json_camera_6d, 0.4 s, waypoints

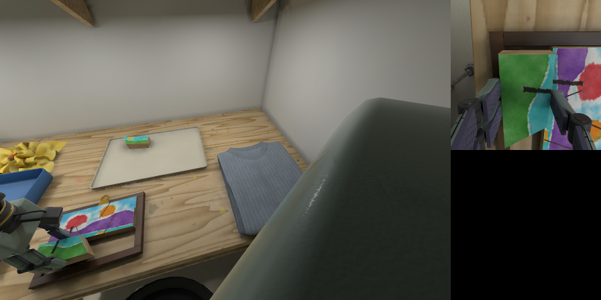R -389 228 370, 0 73 69, -30 -66 69, 52. Base. Camera 489, 0 -73 -69
{"arm": {"position": [-0.389, 0.228, 0.370], "rotation": [-0.954, 0.206, -0.218, -0.300, -0.656, 0.692], "gripper": 0.052}, "base": [0.000, 0.000, 0.000]}

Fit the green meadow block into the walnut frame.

{"arm": {"position": [-0.389, 0.234, 0.379], "rotation": [-0.954, 0.207, -0.218, -0.301, -0.657, 0.692], "gripper": 0.043}, "base": [0.000, 0.000, 0.000]}
